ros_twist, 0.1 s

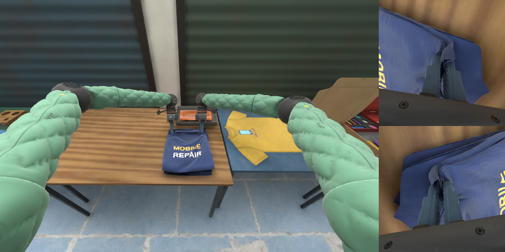R 826 -85 868, -50 -1 -86, -86 -3 50, 7. L 819 121 869, -50 -1 -87, 86 2 -50, 6. Base. Head 0 41. Camera 152 0 1514, 74 0 -67, 0 -100 0

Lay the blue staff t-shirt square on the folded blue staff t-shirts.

right_twist: {linear: {x: 0.020, y: 0.001, z: -0.020}, angular: {x: 0.00, y: -0.23, z: -0.01}}
right_gripper: {position: 0.047}
left_twist: {linear: {x: 0.008, y: 0.000, z: -0.013}, angular: {x: 0.09, y: -0.26, z: 0.00}}
left_gripper: {position: 0.014}
cmd_vel: {linear: {x: 0.000, y: 0.000}, angular: {z: 0.00}}
head: {pan: 0.00, tilt: 0.00}
